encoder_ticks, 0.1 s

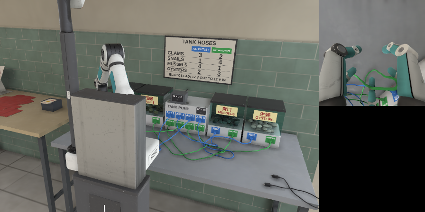R joints -45 35 94 -6 53 76, 476 383 99, 3 -8 -100, 88 -47 7, 87, tips 0 -51 147, 49 -16 147, 30 41 147, -30 42 147, -48 -16 147. Torso joints 619. Base. Camera -838 -469 751, 88 32 -34, 35 -94 2
1540,2442,3122,1982,2650,2917,87,0,-51,147,49,-16,147,30,41,147,-30,42,147,-48,-16,147,619,0,0,2048

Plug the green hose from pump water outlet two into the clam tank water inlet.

1493,2475,3086,1840,2722,3043,97,0,-56,147,53,-17,147,33,46,147,-33,46,147,-53,-17,147,619,0,0,2048
